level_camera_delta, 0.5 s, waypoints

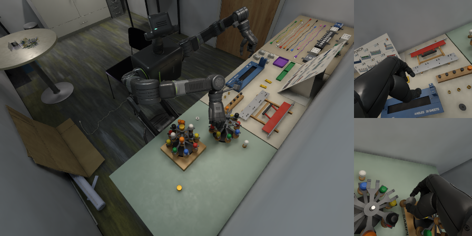R 163 724 494, -2 100 1, 11 1 -99, 8, tips 15 30 124, 15 62 125, 7 45 63, -10 42 56, -22 42 51. L 391 634 955, -12 98 -17, -81 0 58, 19, tips 15 -23 125, 15 -71 126, 6 -43 74, -10 -41 66, -21 -39 60. Base. Camera 913, -5 80 60, 100 6 0

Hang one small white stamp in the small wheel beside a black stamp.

R540499492500498500492t501511497i502490497m500500500r500500500l501499501 L500500501500500500501t500500500i500500500m500500500r500500500l500500500 B500500500
